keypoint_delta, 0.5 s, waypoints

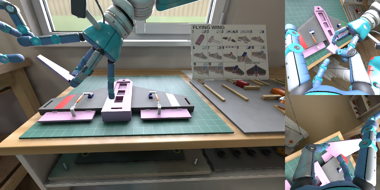R -140 86 241, -63 71 -31, -43 1 90, 35, tips 0 -24 123, 93 0 111, 0 25 123, -90 0 114. L -219 25 233, 63 71 31, 63 -71 32, 26, tips 0 20 123, 96 0 109, 0 -20 123, -96 0 109. Base. Head -26 28. Camera 229, 0 46 89, 100 0 0

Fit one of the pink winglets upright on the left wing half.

R497501499493499514505498487t500502499i501500499m500498499r497500498 L500500500t500500500i501500500m500500500r500500500 B500500500
